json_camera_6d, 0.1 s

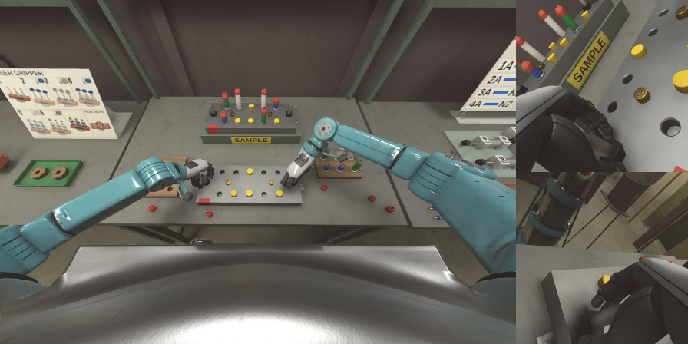R 135 34 651, 0 50 87, -81 50 -29, 35, tips 15 22 124, 24 71 125, 6 72 125. L -199 31 650, 1 51 86, -46 77 -45, 34, tips 16 -22 124, 24 -71 125, 6 -71 125. Base. Head 0 60. Camera 636, 0 -50 -87
{"right": {"position": [0.135, 0.034, 0.651], "rotation": [0.580, 0.706, -0.406, -0.815, 0.502, -0.290], "gripper": 0.035, "thumb": [0.015, 0.022, 0.124], "index": [0.024, 0.071, 0.125], "middle": [0.006, 0.072, 0.125]}, "left": {"position": [-0.199, 0.031, 0.650], "rotation": [0.887, 0.395, -0.238, -0.462, 0.766, -0.447], "gripper": 0.034, "thumb": [0.016, -0.022, 0.124], "index": [0.024, -0.071, 0.125], "middle": [0.006, -0.071, 0.125]}, "base": [0.000, 0.000, 0.000], "head": [-0.001, 1.046]}

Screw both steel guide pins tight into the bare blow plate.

{"right": {"position": [0.135, 0.034, 0.651], "rotation": [0.893, 0.389, -0.226, -0.450, 0.775, -0.445], "gripper": 0.034, "thumb": [0.015, 0.022, 0.123], "index": [0.024, 0.071, 0.125], "middle": [0.006, 0.072, 0.125]}, "left": {"position": [-0.199, 0.030, 0.650], "rotation": [1.000, -0.012, 0.008, 0.015, 0.865, -0.502], "gripper": 0.034, "thumb": [0.015, -0.022, 0.124], "index": [0.024, -0.071, 0.125], "middle": [0.006, -0.071, 0.125]}, "base": [0.000, 0.000, 0.000], "head": [-0.001, 1.046]}
